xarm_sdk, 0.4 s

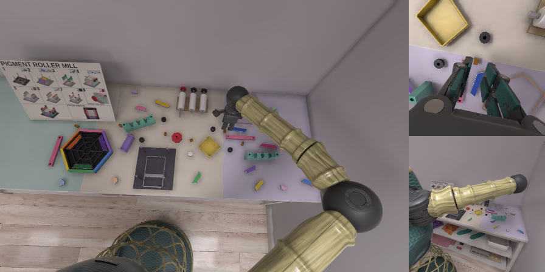R 795 -286 93, -3 0 -100, 100 5 -3, 27. Base. Camera 367 -207 1000, 36 2 -93, 19 -98 5
arm.set_servo_cartesian([795.1, -286.0, 92.8, -178.1, -0.3, 93.1])
arm.set_gripper_position(206)
base.move(0.0, 0.0, 0.0)

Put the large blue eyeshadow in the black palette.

arm.set_servo_cartesian([817.2, -328.0, 64.0, -179.7, 0.2, 92.7])
